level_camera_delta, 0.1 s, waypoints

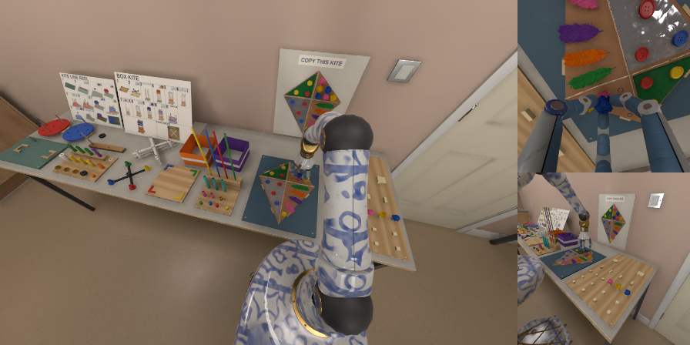R 207 700 511, 0 100 -1, -41 1 91, 22, tips 0 -19 146, 16 9 146, -18 9 146. Base. Camera 1519, 0 80 60, 100 0 0

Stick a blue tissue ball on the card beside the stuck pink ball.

R474524520501499500485t500506498i491495496m507495497 B500501500
